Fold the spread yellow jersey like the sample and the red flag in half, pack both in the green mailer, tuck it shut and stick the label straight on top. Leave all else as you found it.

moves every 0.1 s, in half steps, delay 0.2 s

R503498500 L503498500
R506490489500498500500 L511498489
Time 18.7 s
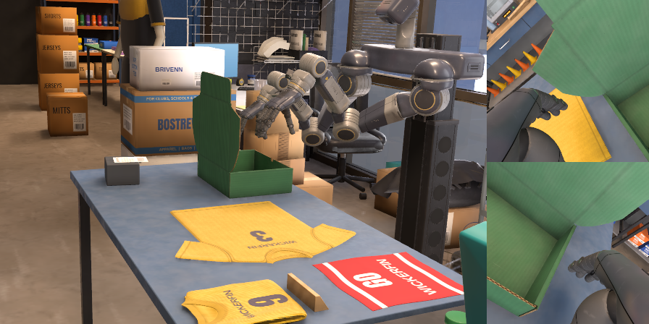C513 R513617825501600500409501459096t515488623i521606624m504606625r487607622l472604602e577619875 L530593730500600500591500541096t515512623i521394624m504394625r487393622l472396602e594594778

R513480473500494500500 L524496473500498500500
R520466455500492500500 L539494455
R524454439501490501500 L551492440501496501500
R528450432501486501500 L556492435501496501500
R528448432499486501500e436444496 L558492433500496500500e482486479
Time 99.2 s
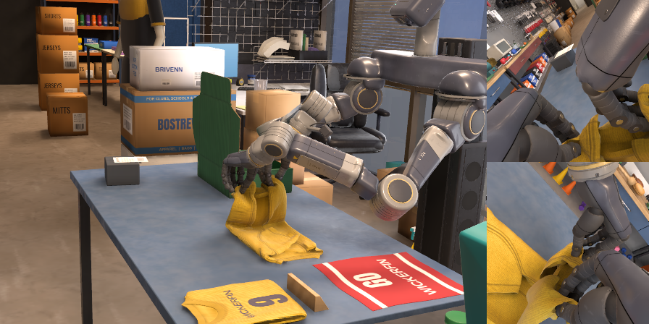C513 R526615661493599511411499454002t515540624i522557625m505557626r487552622l472553609e530597735 L504616650487595529561530427000t515463625i521448626m506447626r487453622l473451609e594605602

hold
L501498501
R501500501 L500498503
hold
hold
hold
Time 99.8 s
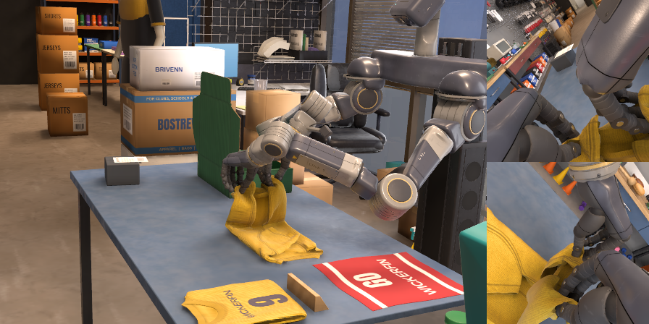C513 R526615661493599511411499454002t515540624i522557625m505557626r487552622l472553609e530596736 L504616651487595529561530427000t515463625i521448626m506447626r487453622l473451609e593605602

R506498494 L506500494501500501500
R510498487503500500500 L508500486
R515500479 L511500477503502503500
R520502472501500501500 L514500472506502503500
R522502466501500501500 L517502466506502503500
R525504460501500501500 L520504460504502504500
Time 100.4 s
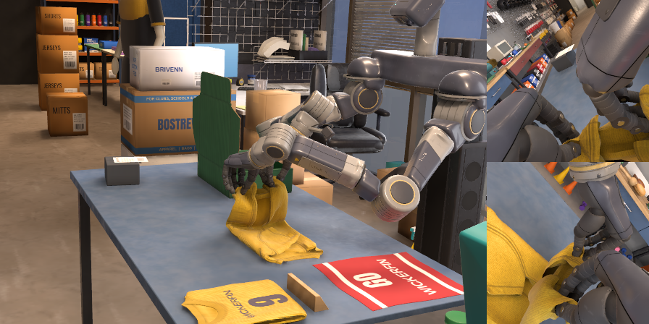C513 R528616658493599513411500454002t515540624i522557625m505557626r487552622l472553609e530595730 L505617647486594531560533427000t515463625i521448626m506447626r487453622l473451609e596607600

R525506460501500501500 L518506459507502504500
R524506462504500501500 L517508460507502504500
R522508463 L517510463507502504500e518506490
R522510466501500501500 L517510466506502503500
R522510469501498501500 L515510467504502504500
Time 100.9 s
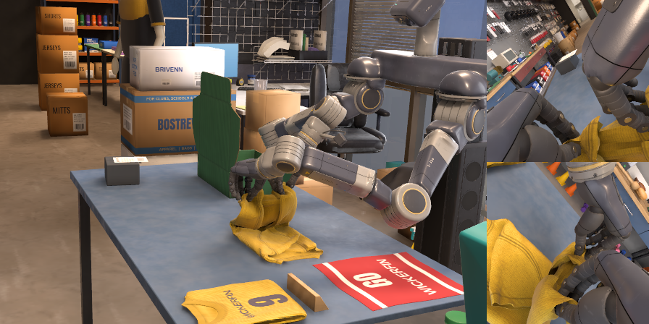C513 R534617648492599515411500454002t515540624i522558625m505557626r487552622l472553609e531594719 L509618637484592536558539428000t515463625i521448626m506447627r487453622l473451609e601610599

R522510469501500501500e508490466 L514510469506502506500
R521512470503500500500e511492466 L514512469506502503500
R520516469503500500500e514498469 L514516469506502503500
R520520472501500501500 L513518470504502504500
R518522473501500501500 L511520472504502504500
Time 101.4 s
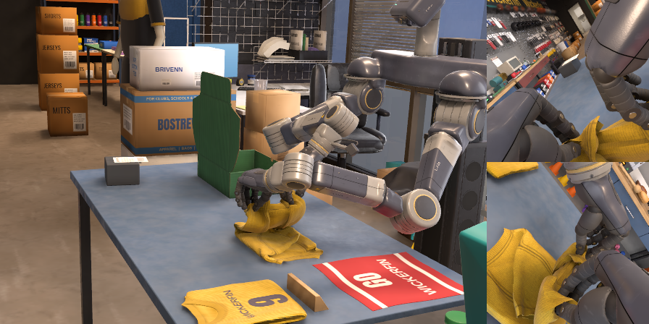C513 R539620638491598517411500454002t515540624i522558625m505557626r487552622l472553609e535592709 L513621628481589542555545430000t515463625i521448626m506447627r487453622l473451609e606612597

R518524476503500500500 L511522474506502503500
R518524479503498500500 L511524477506502503500
R515526482501498501500 L507524482504502504500
R511526486501500501500 L507522484504500504500
R511526489503500500500 L507524487504500504500
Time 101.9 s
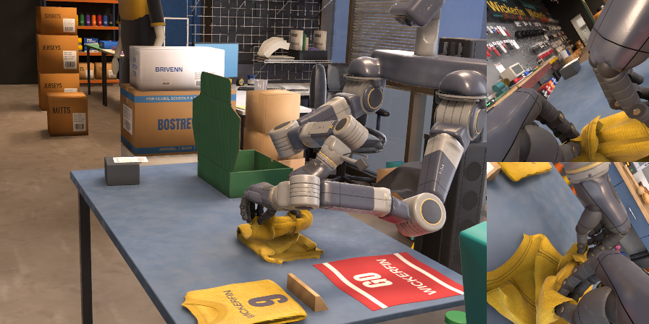C513 R544626630490597520411500454002t515540624i522558625m505557626r487552622l472553609e539593702 L516628620479586547552550431000t515463625i521448626m506447627r487453622l473451609e609614597

R510526490 L504524490504502504500
R508528491501500501500 L503524491506502503500
R508528494 L501526493
R508526497 L501524496503500503500
R506522500501498499500 L501518499
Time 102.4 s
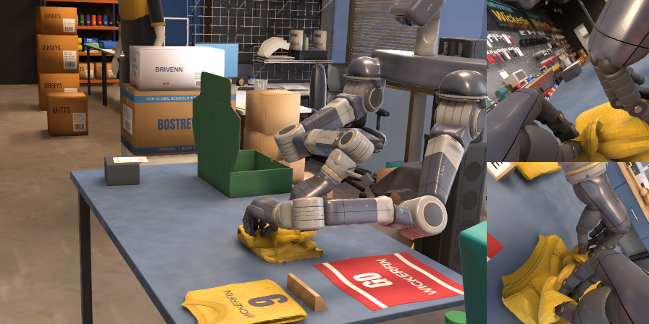C513 R546634626488597522411500454002t515540624i522558625m505557626r487552622l472553609e543595698 L518635616477582552550556433000t515462625i521448626m506447627r487453622l473451609e610616598

R504516501 L500514500501500501500m499514492
R504512501 L499510501501500501500
R503506503500500500500
L500500503
hold
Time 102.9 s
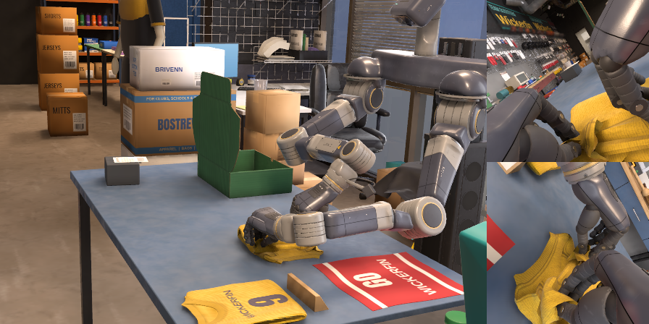C513 R546640625488597523411500454002t515540624i522558625m505557626r487552622l472553609e544597697 L518640615476581554548558435000t516463625i521448626m509447627r487453622l473451609e609617599

hold
R501500507499500499500e493496504 L496498507496500499500
R500500511497500497500 L496496510493500499500
R497498514496500496500 L494494514489500497500
R499498516494500494500 L493496516486500494500
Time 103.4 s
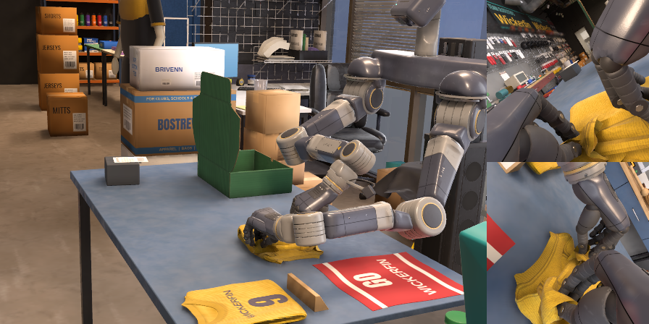C513 R546640626488597522411499454002t515540624i522558625m505557626r487552622l472553609e543597698 L518640615477582552549556433000t516463625i521448626m509447627r487453622l473451609e609617599

R497498517493500496500 L492494517486500494500e496490493
R497498517493500496500 L492494517486498494500e497490492
R497498514494500494500 L494496514487498496500
R500500511496500496500 L496496510491500497500
L496496507494500497500
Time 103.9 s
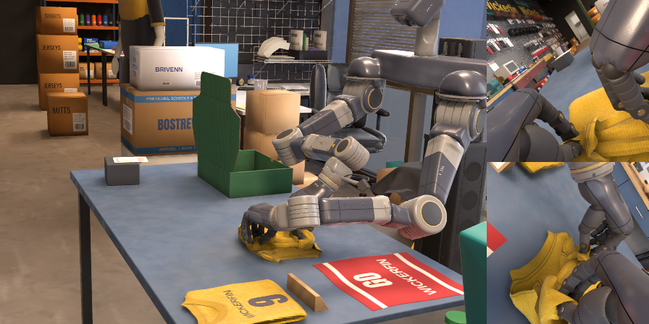C513 R545639628491598517411499454002t515540624i522558625m505557626r487552622l472553609e541599703 L517639618480588543551546428000t516463625i521448626m509447627r487453622l473451609e609616598

R503500506
hold
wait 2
R501500504499500499500 L499498501497500500500
Rt504528486i498487494m500492496r500503500l500504500 L499498501493500499500t503471486i498516493m496509495r500495501l498495501
R501500504497500497500t501505496i499500498m499503498r500511500l499508500 L500498503490500496500t500494496i500496499m496494498r499482502l498485501
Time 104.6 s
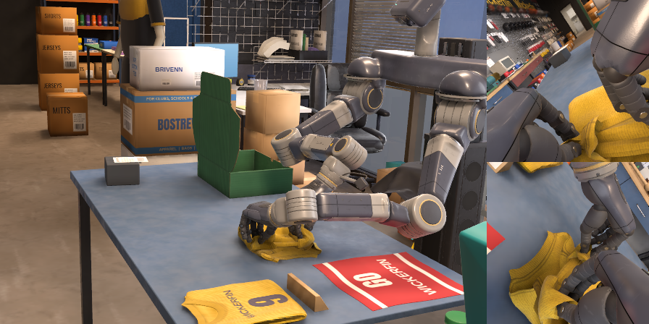C513 R545639629492599515411500454002t515540624i522558625m505557626r487552622l472553609e540600705 L516639619482590540552543426000t516463625i521448626m509447627r487453622l473451609e609615598

R501500504494500497500t500486500i499510500m499511499r500516500l499515500 L501498501487498496500t500513500i501483500m496484499r500480500l500478500
R500500506494500497500t500482501i500511501m499512500r501511499l501515500 L501496501484498493500t500518500i503482500m498483499r500481499l501482500
R500498506493500496500t500480501i500511501m500512501r501509499l502509500 L501496501483500492500t500520501i502482499m498485500l501490499
R499498504493500496500t500491501i500505501m500505501l501506500 L501496501482500493500t500510500i500492499m499493500r500494499l501495499
R499500504494500497500i500501500m500501500 L501498501482500493500t500502500i500498499m500498500
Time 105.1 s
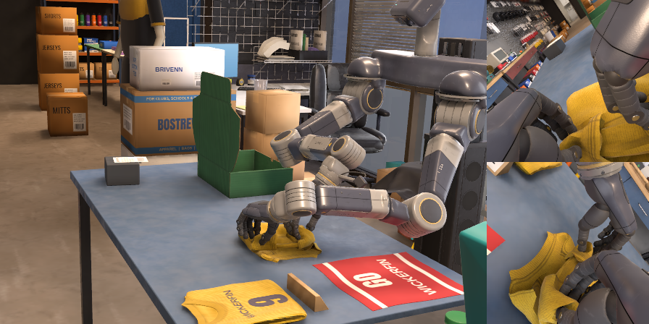C513 R545640629493599512411500454019t515532624i521566625m504566625r487566622l471567609e540601707 L517639618486594531554534423022t515471624i521434626m504434625r487433622l472431610e609614597

R500500503494500497500i500499500 L503498500483500492500t500498500
R500498503493500496500m500499500 L504498501483500492500l500499500
R499498504493500496500 L504496501483500492500i500501500
R499500504493500496500 L503498503484500493500
R500500503494500497500t500501500 L501498501484500493500
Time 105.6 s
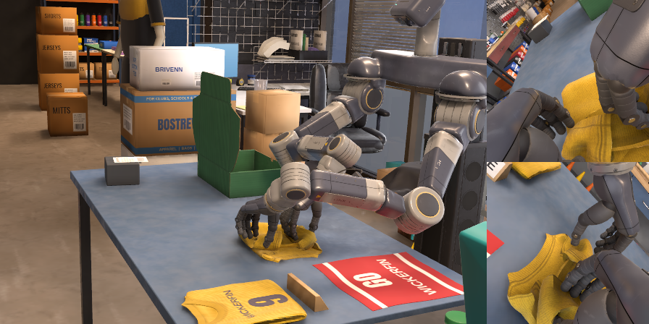C513 R544639629498600505411500454032t515523625i521570626m504571625r488570621l472573609e539603711 L517639617494599513556514418036t515479624i521427625m504428625r487428621l473426609e606610594

R500498503494502497500 L503498500486500494500
L503498500490500496500
R500500503497500500500 L501498501494500497500
L501498501496500499500
hold
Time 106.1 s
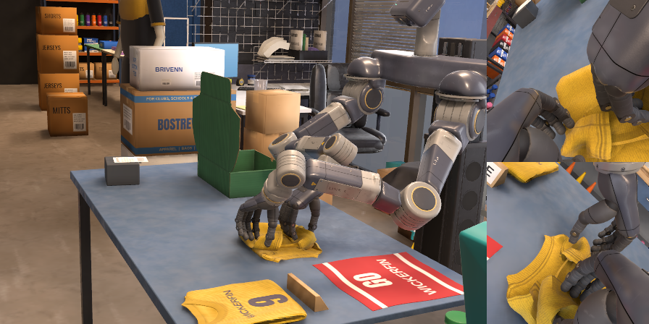C513 R544640630500600501411500455031t515524625i521570626m504570625r488570621l472573609e539604713 L518639616499600501556502417036t515478624i521428625m504428625r487428621l472426609e604608594

hold
R499500501 L507502504499500499500
R497502503 L511504508497500497500
R494502503 L513506510496498496500
R494504503 L514506508493498496500
